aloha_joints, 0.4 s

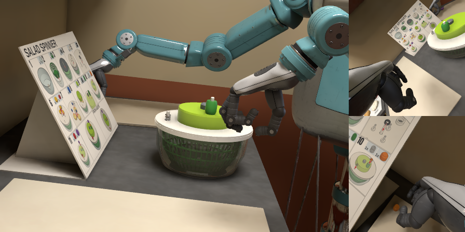R joints 18 45 31 55 48 -60 -7, 433 -676 55, 18 23 -96, 80 -60 0, 15, tips 17 25 106, 17 68 108, 6 43 74. L joints 61 13 -43 74 57 -76 -16, 571 47 175, 0 0 -100, -57 82 0, 10, tips 18 -29 107, 18 -65 108, 7 -44 74. Torso joints 426. Base. Camera 1218 541 402, -67 -70 -25, -74 66 11
[1.064, 0.232, -0.759, 1.287, 0.986, -1.322, -0.282, 0.10, 0.018, -0.029, 0.107, 0.018, -0.065, 0.108, 0.007, -0.044, 0.074, 0.322, 0.785, 0.541, 0.964, 0.840, -1.051, -0.124, 0.16, 0.017, 0.025, 0.106, 0.017, 0.068, 0.108, 0.006, 0.043, 0.074, 0.426, 0.000, 0.000, 0.000]

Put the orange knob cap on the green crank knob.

[1.064, 0.232, -0.759, 1.287, 0.987, -1.322, -0.282, 0.10, 0.018, -0.030, 0.107, 0.018, -0.065, 0.108, 0.007, -0.044, 0.074, 0.324, 0.776, 0.535, 0.956, 0.828, -1.036, -0.115, 0.17, 0.017, 0.025, 0.106, 0.017, 0.068, 0.108, 0.006, 0.043, 0.074, 0.426, 0.000, 0.000, 0.001]
